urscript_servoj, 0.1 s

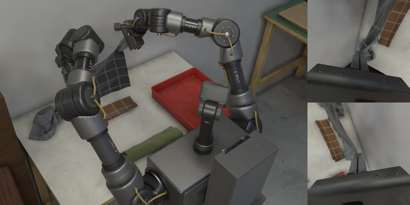R joints 151 6 -124 76 -51 39 -92, 603 -46 295, 51 23 -83, 86 -15 48, 2. L joints 152 14 -129 76 -68 37 -122, 609 207 294, 50 -1 -87, -87 1 -50, 2. Torso joints 455. Base. Camera -474 658 1212, 56 -46 -69, -61 -79 3
servoj([2.6330, 0.0971, -2.1578, 1.3273, -0.8952, 0.6871, -1.6112]) # right
rq_move(251) # right
servoj([2.6583, 0.2481, -2.2444, 1.3311, -1.1864, 0.6536, -2.1308]) # left
rq_move(250) # left
set_torso([0.455])
set_base([0.000, 0.000, 0.0000])

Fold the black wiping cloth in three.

servoj([2.6332, 0.0978, -2.1573, 1.3286, -0.8953, 0.6856, -1.6114]) # right
rq_move(254) # right
rq_move(243) # left
set_base([0.000, 0.000, -0.0004])
